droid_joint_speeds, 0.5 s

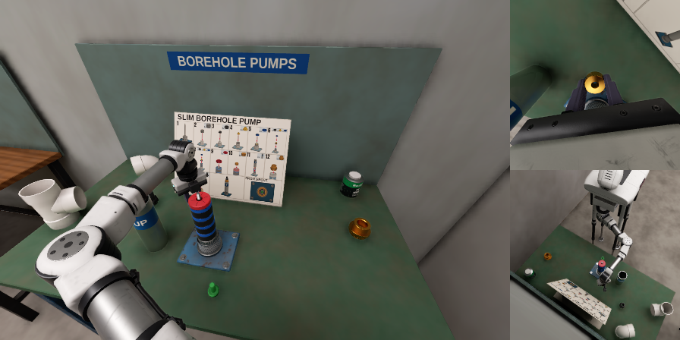R joints -67 91 89 78 90 91 -56, 772 288 109, 1 1 -100, 71 -70 0, 32. Torso joints 689. Base. Head 5 36. Camera 257 8 649, 80 7 -59, 9 -100 0

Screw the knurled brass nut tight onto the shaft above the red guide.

[-0.11, 0.28, -0.22, 0.20, -0.27, 0.25, -0.48, 0.80, 0.000, 0.000, 0.000, 0.000, 0.00, 0.00]
